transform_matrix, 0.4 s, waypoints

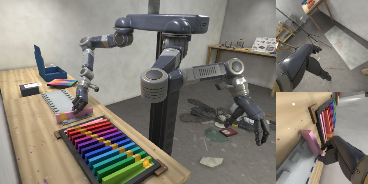R 462 -125 895, 70 0 -72, 0 100 0, 4, tips 15 32 124, 16 59 125, 6 43 74, -10 40 66, -21 39 60. L 90 570 999, 4 -4 -100, -4 -100 4, 96, tips 15 12 123, 21 -106 124, 4 -106 125, -13 -107 122, -28 -104 102. Base. Camera 730 743 1371, -59 -71 -38, -78 62 3
right matrix: -0.718 0.002 0.696 0.462 0.000 1.000 -0.004 -0.125 -0.696 -0.003 -0.718 0.895; gripper: 0.004; thumb: 0.015 0.032 0.124; index: 0.016 0.059 0.125; middle: 0.006 0.043 0.074; ring: -0.010 0.040 0.066; little: -0.021 0.039 0.060
left matrix: 0.999 -0.036 0.037 0.090 -0.034 -0.998 -0.044 0.570 0.038 0.042 -0.998 0.999; gripper: 0.096; thumb: 0.015 0.012 0.123; index: 0.021 -0.106 0.124; middle: 0.004 -0.106 0.125; ring: -0.013 -0.107 0.122; little: -0.028 -0.104 0.102
base: 0.000 0.000 0.000

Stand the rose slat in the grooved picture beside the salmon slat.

right matrix: -0.718 0.002 0.696 0.462 0.000 1.000 -0.004 -0.125 -0.696 -0.003 -0.718 0.900; gripper: 0.000; thumb: 0.016 0.043 0.121; index: 0.017 0.050 0.122; middle: 0.006 0.044 0.069; ring: -0.010 0.040 0.061; little: -0.020 0.040 0.055
left matrix: 0.999 -0.036 0.037 0.090 -0.034 -0.998 -0.043 0.570 0.038 0.042 -0.998 0.999
